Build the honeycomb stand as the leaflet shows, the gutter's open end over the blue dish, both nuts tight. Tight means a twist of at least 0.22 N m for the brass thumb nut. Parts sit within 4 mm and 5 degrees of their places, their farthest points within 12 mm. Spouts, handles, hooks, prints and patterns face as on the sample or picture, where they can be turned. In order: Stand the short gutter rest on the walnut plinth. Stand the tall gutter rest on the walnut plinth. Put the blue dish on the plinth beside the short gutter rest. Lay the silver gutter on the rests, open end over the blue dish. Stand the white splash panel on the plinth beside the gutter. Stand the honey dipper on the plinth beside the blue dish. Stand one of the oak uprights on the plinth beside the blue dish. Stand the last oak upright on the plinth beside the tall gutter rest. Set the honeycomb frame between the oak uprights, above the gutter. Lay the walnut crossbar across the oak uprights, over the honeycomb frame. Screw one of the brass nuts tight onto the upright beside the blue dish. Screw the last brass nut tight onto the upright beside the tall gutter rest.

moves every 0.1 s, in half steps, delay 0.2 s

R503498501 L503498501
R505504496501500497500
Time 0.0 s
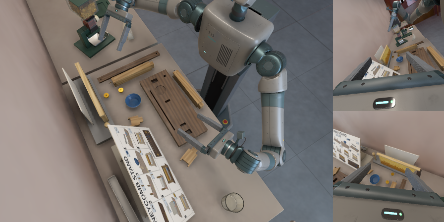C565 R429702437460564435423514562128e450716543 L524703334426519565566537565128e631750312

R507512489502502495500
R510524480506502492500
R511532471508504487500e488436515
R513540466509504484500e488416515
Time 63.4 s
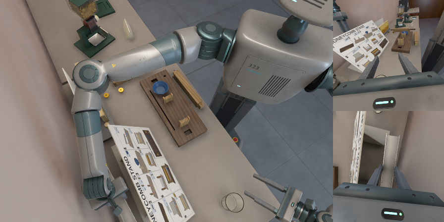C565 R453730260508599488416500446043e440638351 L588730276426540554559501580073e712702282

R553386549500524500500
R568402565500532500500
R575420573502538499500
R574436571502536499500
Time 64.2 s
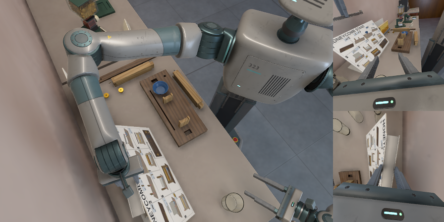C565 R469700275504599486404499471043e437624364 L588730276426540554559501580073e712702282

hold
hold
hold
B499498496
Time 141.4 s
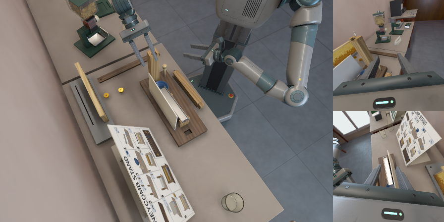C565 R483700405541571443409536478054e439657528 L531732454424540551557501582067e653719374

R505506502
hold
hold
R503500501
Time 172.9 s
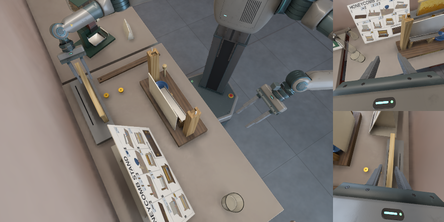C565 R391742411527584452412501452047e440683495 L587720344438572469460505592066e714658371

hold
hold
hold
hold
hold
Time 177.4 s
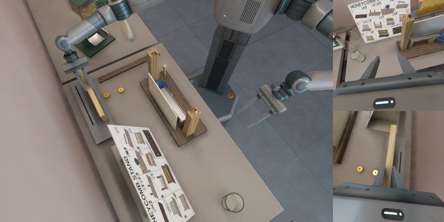C565 R393754405527584453413500450025e443687489 L587720343438572469460505591066e714658372

R506396506
R504382505499500498500
R503364503
R505354502499500496500
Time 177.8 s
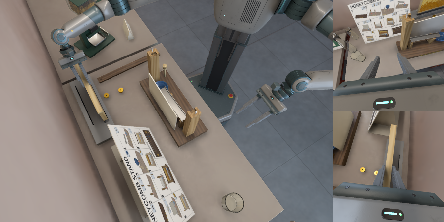C565 R393740406527584453413500450025e441682492 L587720344438572469460505591066e714658372

R505346502
R506342504499500496500
R505342502
R507340502499500496500
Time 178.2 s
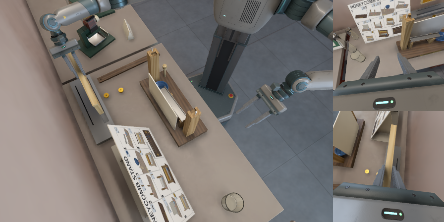C565 R392718406528584454413502450025e439672491 L587720343438572469460505591066e714658372

R507340502
R507340502499500496500
R507340502
R509342501499500496500
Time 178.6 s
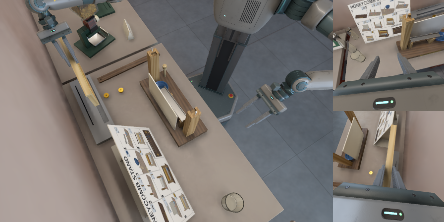C565 R392694406530584455413504450025e440659486 L587720343438572469460505591066e714658372

R520350502
R532366501499500498500
R547398502499500498500
R556430503
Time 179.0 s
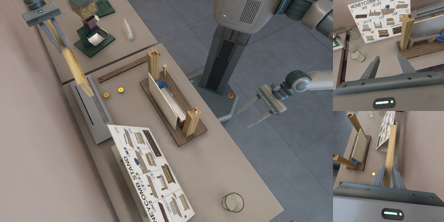C565 R393671406531584455413506451025e444641476 L587720343438572469460505591066e714658372

R561456506
R570470505499500496500
R589478505e478540559
R611484503501498496500e481540566 Le494492496
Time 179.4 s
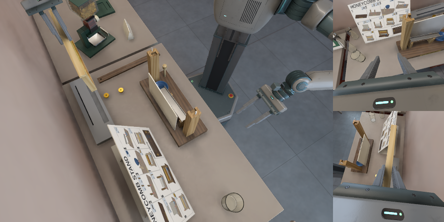C565 R402663406531584455413506451025e441644483 L587720344438572469460505592066e714658371

R632490502
R648492505
R654494505501498496500
R656492504502498495500
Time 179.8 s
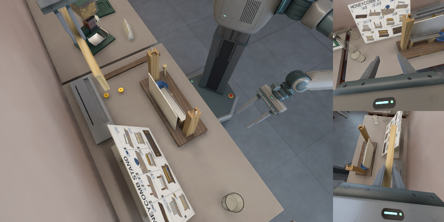C565 R420662405532584455413507451025e438651496 L587720343438572469460505591066e714657372

R656492504
R656492502
R658492502501498496500
R658492503
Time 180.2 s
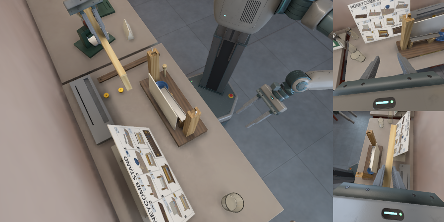C565 R444662405533584457413509452025e437655502 L587720343438572469460505591066e713657371

R656490504502498495500e500502489
R656492504e502496480
R656492502502498495500e502496470
R656492502e504494458
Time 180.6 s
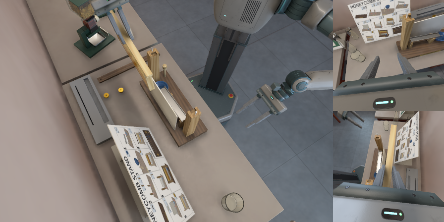C565 R468662405534584457413511452025e437656503 L587720344438572469460505591066e713657371

R656490502500498494500e506490451
R656490502e509496435
R656490502500498494500e512494426
R656492502e516492414
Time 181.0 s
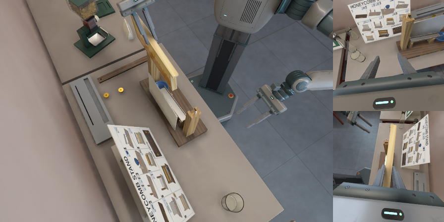C565 R492662405536583458413513452025e438654497 L587720343438572469460505591066e713657371

R649498500501496496500e518490413
R639508502501496496500e521490416
R613534502502498493500e517504439
R584562502
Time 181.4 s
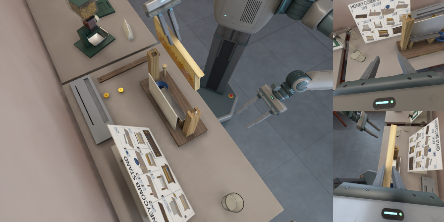C565 R515663405537583459414514452025e440653484 L587720343438572469460505591066e713657371

R552594503
R527618503502498495500
R510634505
R503640503504498494500
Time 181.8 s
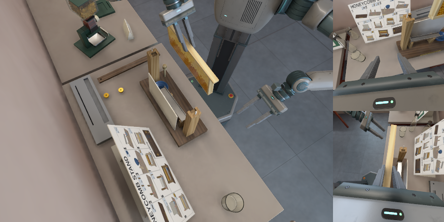C565 R526674405539582459414516452025e441656480 L588720343438572469460504591066e713657371

R499640503
R496638501
R489620498503500497500e503566533
R480598492503500497500e501548532
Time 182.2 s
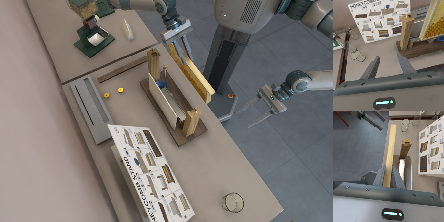C565 R526700404541582460415519451025e440672486 L587720343438572469460505591066e713657371

R474564488e500528523
R473534488e500518517
R480512492e502506506
R489500498e498502507
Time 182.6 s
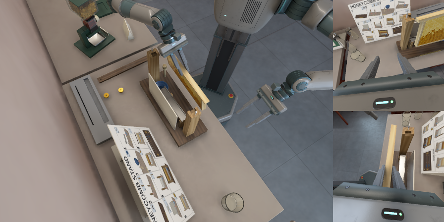C565 R523713402542582461415520451025e440679491 L587720343438572469460505591066e713657371

hold
hold
hold
hold
